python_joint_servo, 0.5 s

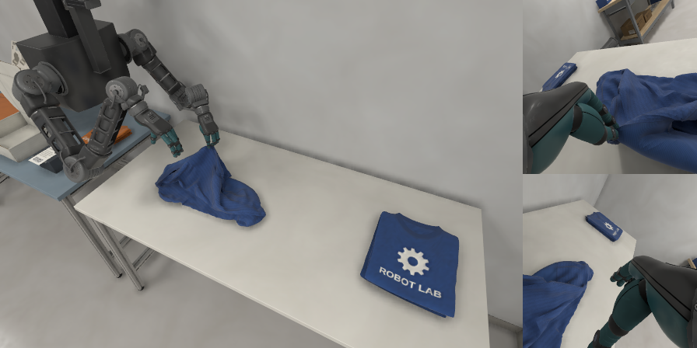R joints 40 16 -19 118 18 -114 27, 539 -171 1124, 0 0 -100, 100 0 0, 96, tips 15 -12 123, 21 106 124, 4 106 125, -13 107 122. L joints 24 16 -28 111 24 -85 7, 531 73 958, 1 -1 -100, -86 51 -2, 0, tips 16 -43 125, 22 -53 126, 4 -47 124, -13 -47 122. Torso joints 391. Base. Camera 1194 -743 1745, -32 65 -69, 90 44 0
right.servo_j([0.704, 0.277, -0.339, 2.055, 0.310, -1.998, 0.468])
right.gripper.move(0.096)
right.move_thumb(0.015, -0.012, 0.123)
right.move_index(0.021, 0.106, 0.124)
right.move_middle(0.004, 0.106, 0.125)
right.move_ring(-0.013, 0.107, 0.122)
left.servo_j([0.414, 0.271, -0.492, 1.934, 0.424, -1.479, 0.115])
left.gripper.move(0.000)
left.move_thumb(0.016, -0.043, 0.125)
left.move_index(0.022, -0.053, 0.126)
left.move_middle(0.004, -0.047, 0.124)
left.move_ring(-0.013, -0.047, 0.122)
torso.move(0.391)
base.move(0.000, 0.000, 0.000)

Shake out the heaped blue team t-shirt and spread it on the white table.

left.servo_j([0.336, 0.345, -0.367, 2.022, 0.313, -1.544, 0.288])
left.move_thumb(0.020, -0.080, 0.103)
left.move_index(0.018, -0.026, 0.113)
left.move_middle(0.005, -0.039, 0.119)
base.move(0.000, 0.000, -0.001)
